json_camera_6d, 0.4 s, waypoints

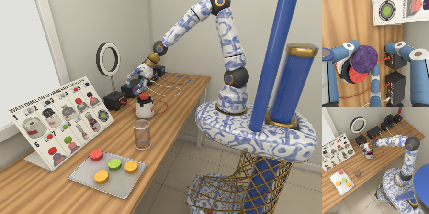R -144 -104 1010, -56 75 36, -50 -65 57, 53, tips 0 -40 147, 26 15 146, -29 17 147. Base. Camera 585, -3 -88 -47
{"arm": {"position": [-0.144, -0.104, 1.010], "rotation": [-0.660, -0.143, -0.738, -0.501, -0.648, 0.574], "gripper": 0.053, "thumb": [0.000, -0.040, 0.147], "index": [0.026, 0.015, 0.146], "middle": [-0.029, 0.017, 0.147]}, "base": [0.000, 0.000, 0.000]}

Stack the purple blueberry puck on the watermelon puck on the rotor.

{"arm": {"position": [-0.117, -0.123, 1.068], "rotation": [-0.732, -0.268, -0.626, -0.289, -0.710, 0.642], "gripper": 0.026, "thumb": [0.000, -0.028, 0.143], "index": [0.014, 0.008, 0.142], "middle": [-0.015, 0.007, 0.142]}, "base": [0.000, 0.000, 0.000]}
